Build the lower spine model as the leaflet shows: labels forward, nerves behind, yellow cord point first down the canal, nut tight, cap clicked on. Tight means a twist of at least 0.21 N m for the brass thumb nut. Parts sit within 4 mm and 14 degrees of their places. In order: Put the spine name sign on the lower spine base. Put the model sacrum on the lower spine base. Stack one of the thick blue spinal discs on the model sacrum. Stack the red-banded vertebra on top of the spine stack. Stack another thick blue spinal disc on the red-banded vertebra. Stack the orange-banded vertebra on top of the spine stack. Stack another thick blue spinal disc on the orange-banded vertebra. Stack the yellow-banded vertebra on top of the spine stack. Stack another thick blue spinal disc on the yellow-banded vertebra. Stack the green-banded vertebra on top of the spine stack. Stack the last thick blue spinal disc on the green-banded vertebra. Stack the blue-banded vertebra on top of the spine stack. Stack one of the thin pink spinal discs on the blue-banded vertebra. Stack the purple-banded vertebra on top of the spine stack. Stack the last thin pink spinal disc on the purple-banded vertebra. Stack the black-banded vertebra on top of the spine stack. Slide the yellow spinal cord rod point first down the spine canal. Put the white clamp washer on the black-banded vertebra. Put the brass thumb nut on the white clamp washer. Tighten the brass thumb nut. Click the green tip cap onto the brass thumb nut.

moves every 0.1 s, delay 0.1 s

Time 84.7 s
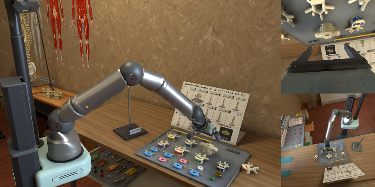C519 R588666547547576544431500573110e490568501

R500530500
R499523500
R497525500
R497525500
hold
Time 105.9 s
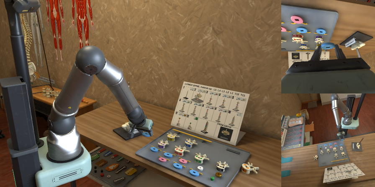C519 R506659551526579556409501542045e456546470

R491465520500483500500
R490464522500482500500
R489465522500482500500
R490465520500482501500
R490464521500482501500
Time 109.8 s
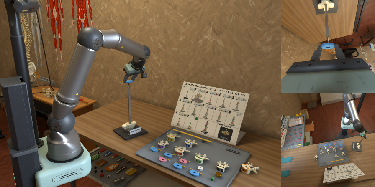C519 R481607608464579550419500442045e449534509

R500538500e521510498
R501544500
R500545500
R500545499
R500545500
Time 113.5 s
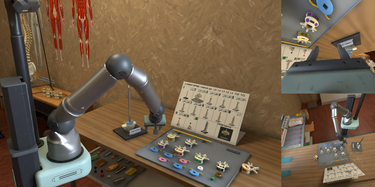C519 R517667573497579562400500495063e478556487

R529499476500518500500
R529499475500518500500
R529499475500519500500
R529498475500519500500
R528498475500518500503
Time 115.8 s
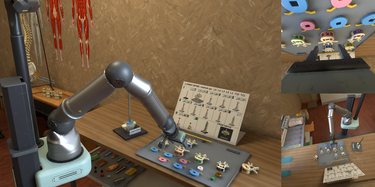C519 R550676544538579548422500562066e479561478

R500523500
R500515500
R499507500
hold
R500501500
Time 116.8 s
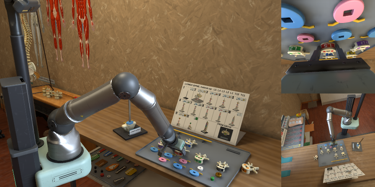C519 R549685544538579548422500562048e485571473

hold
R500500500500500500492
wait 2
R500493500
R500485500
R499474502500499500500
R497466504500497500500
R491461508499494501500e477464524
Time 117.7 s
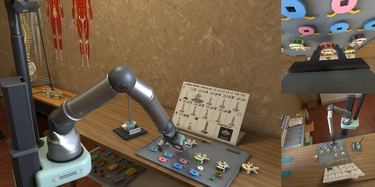C519 R549677545538579549421500561048e482565476

R485460513498490502500
R480461519497486502500
R476464522497483502500
R475465524497482502500
R475466523497482501500
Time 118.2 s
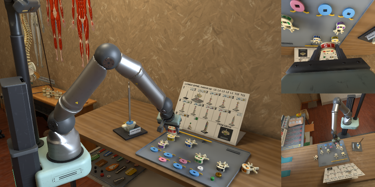C519 R539656554523582552409500541048e468547490

R475465523497481501500
R475464523498481501500
R474464523499482501500
R474464523499482500500
R475464523500481500500
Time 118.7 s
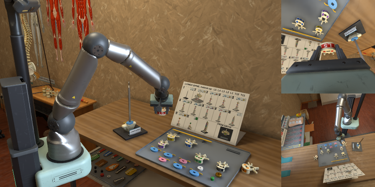C519 R523634568502585553400500503048e454537500

R475464524501481501500
R475464523502482501500
R475464523503482501500
R475464523503482501500
R475465523504482501500
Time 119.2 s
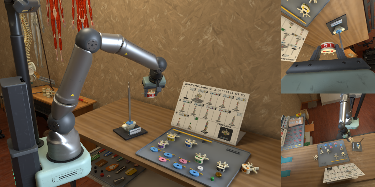C519 R509614581483583553405500469048e448534503

R473465525504483502500
R470467527504484502500
R467475531503486502500
R465483534502490502500
R466492534501494501500
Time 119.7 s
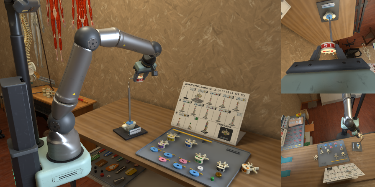C519 R494599595467579551416500445048e447533506

R468499530
R477501522
R486501514
R494501506
hold
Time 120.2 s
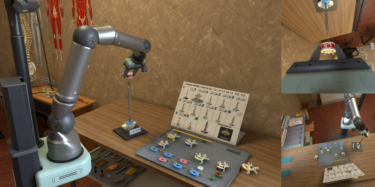C519 R481598607464579550418500442048e445532511

hold
hold
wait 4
R501506500
R501511500
R500513500
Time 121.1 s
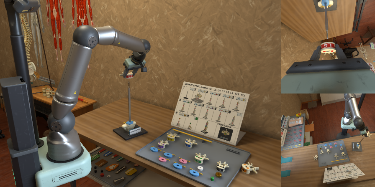C519 R481599607465579550418500442048e445533511

R500511500
R500509500
R501506500
R500503500
hold
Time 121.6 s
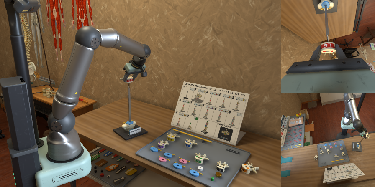C519 R482605607464579550418500442048e447533511

hold
hold
R500506500
R500515500
R500527500
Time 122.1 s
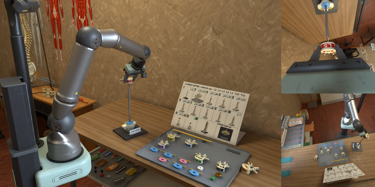C519 R481608607465579550418500442048e448534511

R500536500
R500542500
R500543500
R500543500500500500500
R500543500
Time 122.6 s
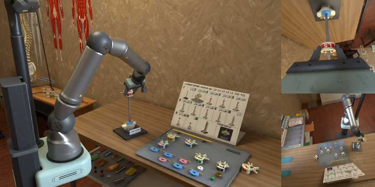C519 R481628607464579550418500442048e457538511

R501544500
R500544499
R500544500
R500543500
R500540500
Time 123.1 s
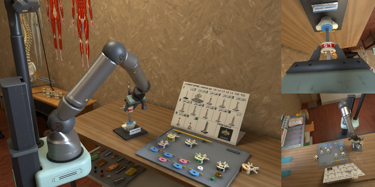C519 R481653607464579550419500442048e472548514

R500536499
R500527500
R500518500
R500508500
R500502500
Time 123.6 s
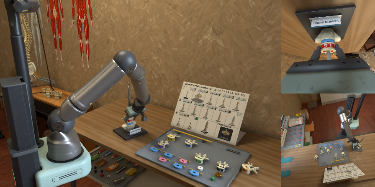C519 R481668607464579550418500442048e483559516

hold
hold
R500501500500500500517
hold
hold
hold
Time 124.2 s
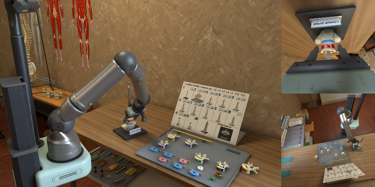C519 R481669607464579550418500442065e483559517

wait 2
R504498495
R508497489
R514495479
R519493472500501500500
R522493469500505500500
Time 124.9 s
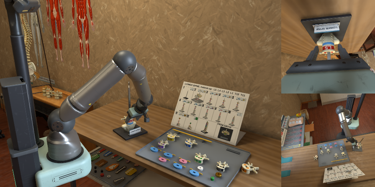C519 R486667601465579550418500442065e482558512

R522495470500510500500
R518497475500514500500
R514499480500516500500
R512500483500517500500
R512501484500518500500
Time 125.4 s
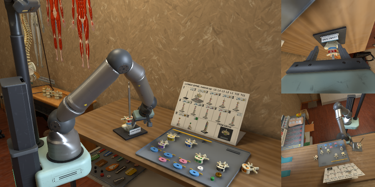C519 R496665587477579557407500463065e478554500

R512501484500518500500
R512501483500517500500
R512500483500517500500
R511500483500518500500
R511501483500518500500
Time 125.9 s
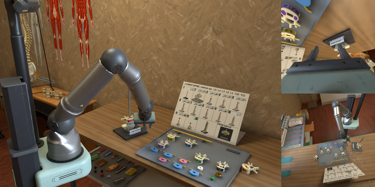C519 R503665577498579562400500496065e474551490

R512501483500517500500
R512501483500517500500
R512500482500518500500
R511500482500517500500
R511501482500517500500
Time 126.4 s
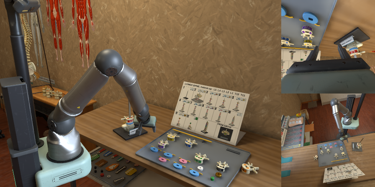C519 R509665568518579559405500530065e470551481

R512501482500518500500
R512501482500518500500e498506483
R511501482500517500500e498507483
R511500482500517500497e498506485
R508500486500513500500e499504490
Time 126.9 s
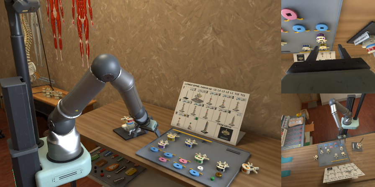C519 R516666557538579549422500562062e468554471

R506501489500509500500
R503500495500505500500
hold
R500500500
hold
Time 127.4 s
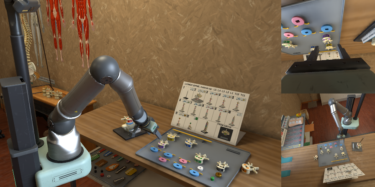C519 R518666554542579545427500569062e468555469

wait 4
R500506500
R500513501
R500521501
R500528500
R501532499e525539486
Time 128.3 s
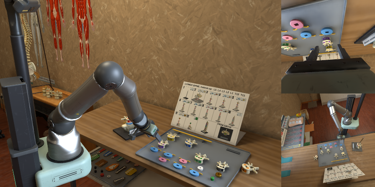C519 R518673554542579545427500569062e476565465

R500531500e522538488
R499524500e516529493
R500515500e509518496
R500507500e504509498
Re501503500
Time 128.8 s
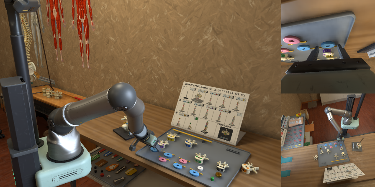C519 R518686554542579545427499569062e483579461

hold
hold
R500500500499500500478
hold
hold
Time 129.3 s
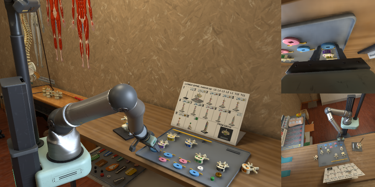C519 R518686554542579544427500569045e483578462

hold
hold
R500500500500500500493
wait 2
R500493500
R500485500
R499474501500499500500
R498465503500497500500e475461510
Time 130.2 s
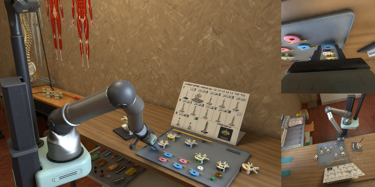C519 R518683554542579544427500569045e481574463

R495460507500492500500e469454517
R493459511501488500500e464449527
R491461515501485500500e462452534
R489464517500482500500
R489465518500481500500
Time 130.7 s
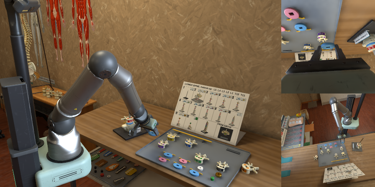C519 R515662559534579551417500555045e464549476

R489465517500481500500
R488466516500482500500e472479527
R487466517500481500500e476484523
R488466517500481501500
R489466516501482501500
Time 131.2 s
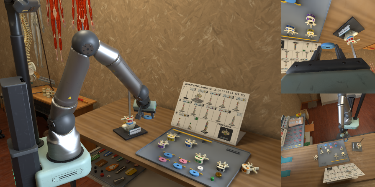C519 R508642568515579560403501523045e447534492

R488466517501482500500
R488466516500481500500
R488466516500481500500
R488466516501482501500
R488466515501482501500
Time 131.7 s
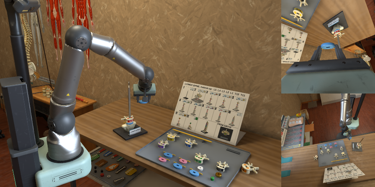C519 R501623577493579561401501487045e440531498

R488466515500481500500
R487466518500481500500
R485468522500482500500
R480472530500484500500
R476478537501487501500
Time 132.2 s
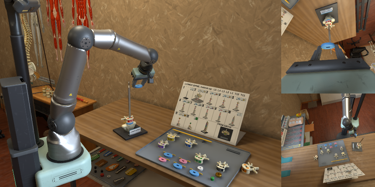C519 R494604587472579554411500453045e443532500

R476489539501492501500
R479498537500497500500
R484501529
R490501518
R496500507501500500500
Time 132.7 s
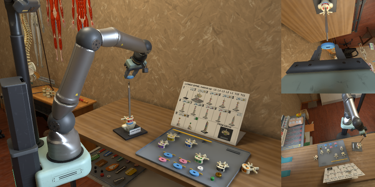C519 R482599606464579550419500442045e449534507

hold
R500500500
hold
hold
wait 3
R500506500
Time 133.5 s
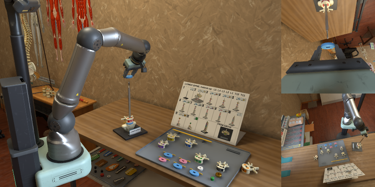C519 R481599608464579550419500442045e449534507

R500512500
R500513500
R500511499
R500509500
R500507500
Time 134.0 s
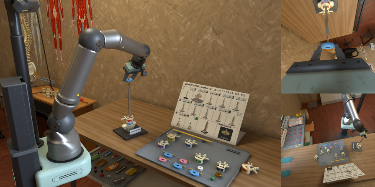C519 R481605608464579550419500442045e451535507

hold
hold
hold
R500505500
R500513500
R501523500
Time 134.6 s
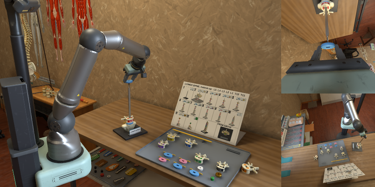C519 R481607608464579550419500442045e452535507

R500532500
R500538500
R500539500
R500540500
R500540500
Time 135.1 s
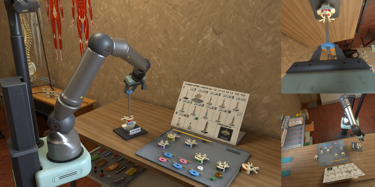C519 R481627608464579550419500442045e463541508

R500540499
R500540500
R500540500
R500540500
R500536500
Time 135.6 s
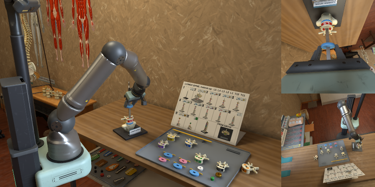C519 R481647608464579550419500442045e473549510

R500532500
R500524499
R500515500
R500507500
hold
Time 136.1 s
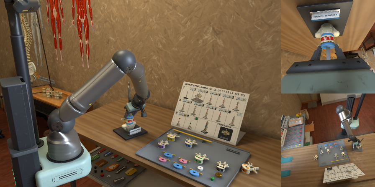C519 R481662608464579550419500442045e482557512

hold
R501501500499500500518
hold
R500500500
hold
